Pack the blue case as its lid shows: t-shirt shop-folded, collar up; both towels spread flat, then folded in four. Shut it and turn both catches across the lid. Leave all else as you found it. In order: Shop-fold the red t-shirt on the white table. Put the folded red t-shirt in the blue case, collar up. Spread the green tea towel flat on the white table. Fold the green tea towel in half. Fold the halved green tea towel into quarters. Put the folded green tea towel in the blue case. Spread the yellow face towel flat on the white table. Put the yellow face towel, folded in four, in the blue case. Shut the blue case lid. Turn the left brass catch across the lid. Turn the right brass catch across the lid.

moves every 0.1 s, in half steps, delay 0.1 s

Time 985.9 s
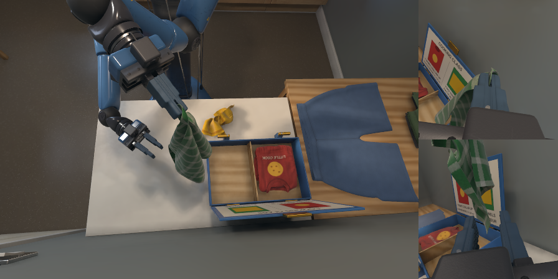C572 R469674296579485441440500420030e420648403 L492586290562531428431480431002e490626373

R515500493496504493500 L495496506
R511500495498504494500
L499498503
hold
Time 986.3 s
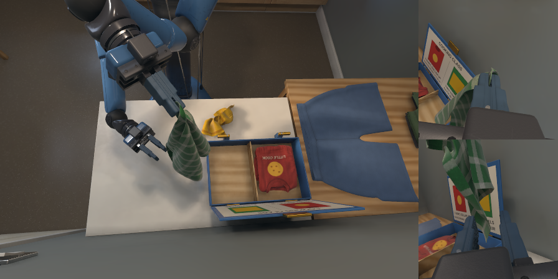C572 R471674294576479439437501422030e421647400 L491585291562531428431480431002e489626374

hold
hold
hold
hold
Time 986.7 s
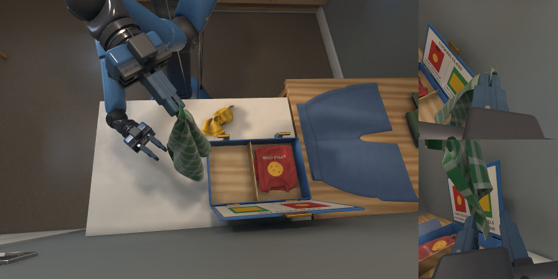C572 R471674294576480439437501422030e421647400 L491585291562531428431480431002e489626374

hold
hold
hold
hold
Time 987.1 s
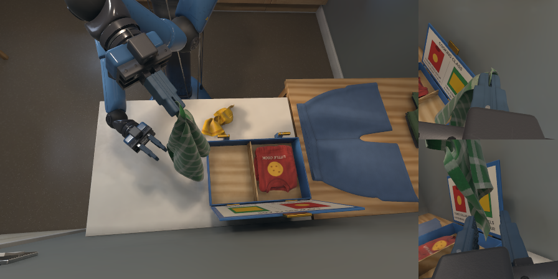C572 R471674294576480439437501422030e421647400 L491585291562531428431480431002e489626374

hold
hold
R502498499 L500498500
R501498497498500501500
R501496497497500499500 L501496502
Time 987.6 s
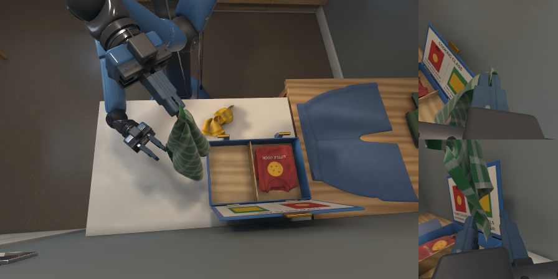C572 R471674294576480439437501422030e421647400 L491585291562531428431480431002e489626373

R499496498 L501496502
R499496498 L500496500
R501496496 L500494500
R501496496499500498500 L500494500
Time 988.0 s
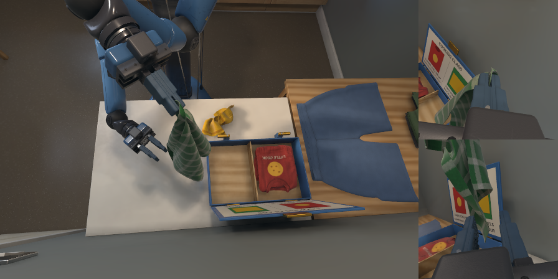C572 R471674293576478439437500422030e421647399 L491584291562531428431480431002e489626373

R501496496 L501494502
R503496495497500499500 L501494502
R502496493 L500494500
R502494493 L500494500
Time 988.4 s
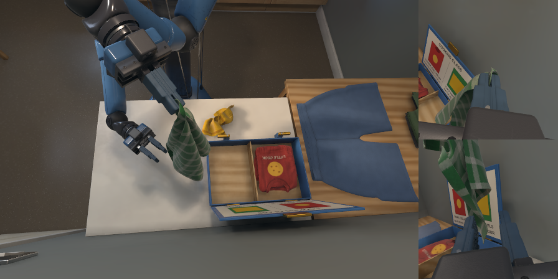C572 R472673292576477439437500422030e421647397 L491583291562531428431480431002e488625373

R502494493499500498500 L500494500
R501494491 L501494502
R501494491499500498500 L501494502
R503494491497500499500 L500494500
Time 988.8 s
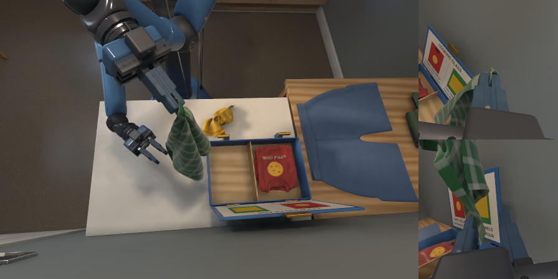C572 R472672290576476439437500422030e421647395 L491582291562531428431480431002e488624372

R503494491497500499500 L500494500
R503494491499500498500 L500494500
R503494491499500496500 L501492502
R505494488 L501492502
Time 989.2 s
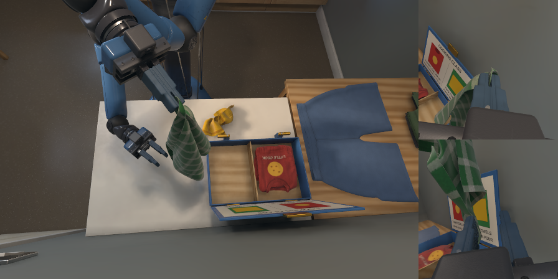C572 R473671288575474439437500422030e422646393 L491581291562531428431480431002e487624372

R507494487497500499500 L500494500
R505492488497500499500 L500496500
R505494488 L500496500
R507494487499500498500 L501494502
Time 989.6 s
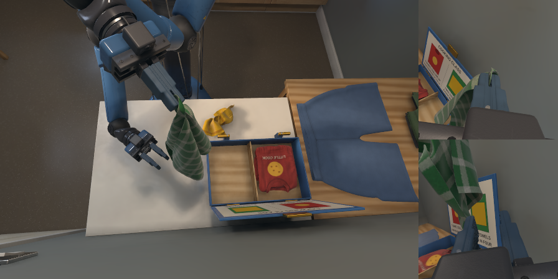C572 R474669285575472440437500422030e422645389 L491580291562531428431480431002e487623371

R508494487497500497500 L501494502
R510494486497500497500 L500496500
R514492483497500497500 L500496500
R516494483 L500496500
